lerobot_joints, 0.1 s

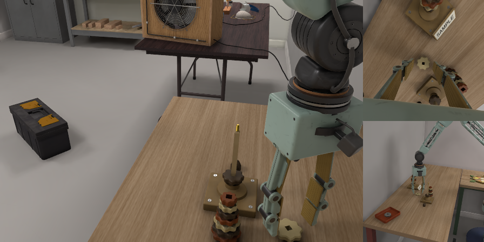R joints -19 48 101 0 32 -103, 783 255 867, 0 0 -100, -86 -52 0, 70. Torso joints 151. Base. Camera 690 -229 1323, -20 85 -49, 97 23 0
{"j1.pos": -18.7, "j2.pos": 47.7, "j3.pos": 100.8, "j4.pos": 0.3, "j5.pos": 31.5, "j6.pos": -102.6, "grip.pos": 40, "t1.pos": 150.7, "forward.pos": 0.0, "left.pos": 0.0, "turn_left.pos": 0.0}

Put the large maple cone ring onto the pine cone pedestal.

{"j1.pos": -18.8, "j2.pos": 48.6, "j3.pos": 100.8, "j4.pos": 0.4, "j5.pos": 30.7, "j6.pos": -102.0, "grip.pos": 40, "t1.pos": 150.6, "forward.pos": 0.0, "left.pos": 0.0, "turn_left.pos": 0.0}
